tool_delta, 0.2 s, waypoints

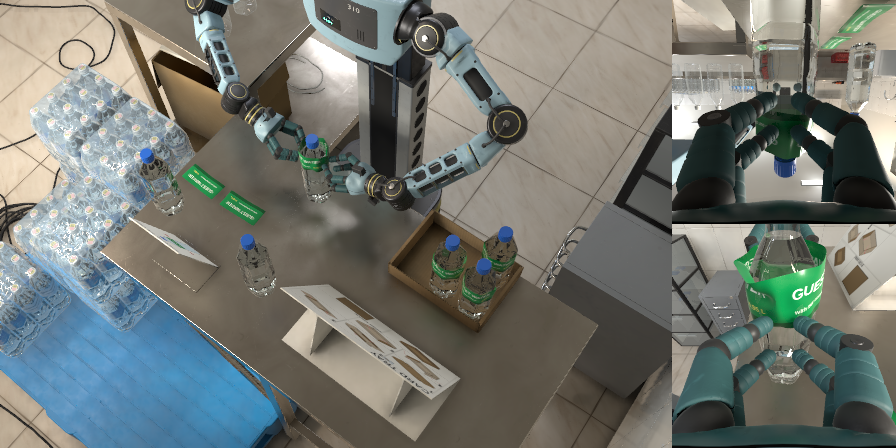R -184 1674 1114, 75 34 -56, -60 0 -80, 18, tips 18 -17 132, 19 16 131, -19 16 131, -19 -16 131. L -94 1663 1049, -76 33 57, -60 0 -80, 12, tips 19 14 131, 19 -14 131, -19 -13 131, -19 15 131. Base. Camera 1840, -4 88 47, 100 5 0

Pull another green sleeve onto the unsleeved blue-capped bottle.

R502499503500500500499t501500500i500499500m500501500r500499500 L505499506501501500500t500500500i500500500m500499501r500506502 B500500500
